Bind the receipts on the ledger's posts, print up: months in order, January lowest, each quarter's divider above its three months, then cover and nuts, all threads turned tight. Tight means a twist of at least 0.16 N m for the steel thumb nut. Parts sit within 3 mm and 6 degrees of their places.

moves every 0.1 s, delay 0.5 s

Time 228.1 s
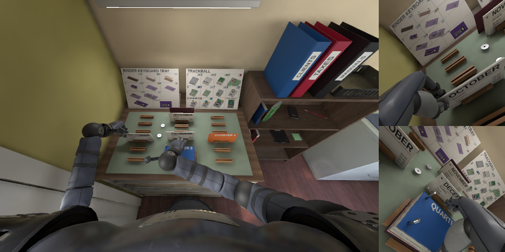C553 R486660324519598506500494600096t515481619i521612620m504613622r487613617l473608600e553625268 L407656351503600500498500400000t515462624i522448626m504447626r487453622l473451610e408622249 E500554

R503470514514499502500e507496510 L505451511498500500500
R504480517517499502500e512497508 L515460523496500500500
R503486518517499503500 L526472533493500500500
R503489518518498503500 L535482535491500500500
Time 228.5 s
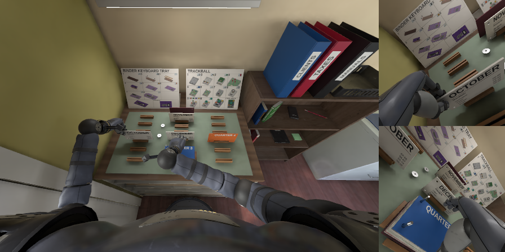C553 R486652324519598506500494600096t515481619i521612620m504613622r487613617l472611598e552624270 L407648352503600500498500400000t515462624i522448626m504448626r487453622l473451610e406620251 E500554

R503490518518498503500 L542489532490500500500
R503490517518499503500 L548493524490500500500
R503490516518499503500 L551495516490500500500
R503490516518498503500e513496507 L552497510491500500500
